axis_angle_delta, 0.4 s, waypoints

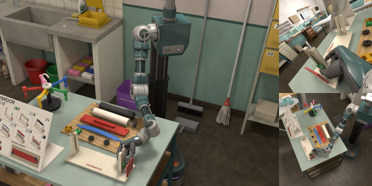R 659 -394 62, 80 -38 -47, -43 -90 0, 13, tips 17 28 124, 15 68 125, 6 45 64, -10 43 57, -21 42 52. Base. Camera 1717 -585 1171, -81 20 -55, 23 97 2

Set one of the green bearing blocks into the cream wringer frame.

position: 0.1 0.0 -0.8; rotation: 0.58 0.53 0.62 0.2; gripper: 1.2; thumb: 0.0 0.0 0.0; index: 0.0 0.0 0.0; middle: 0.0 0.0 0.0; ring: 0.0 0.0 0.0; little: 0.0 -0.1 -0.1
base: 0.0 0.0 0.0
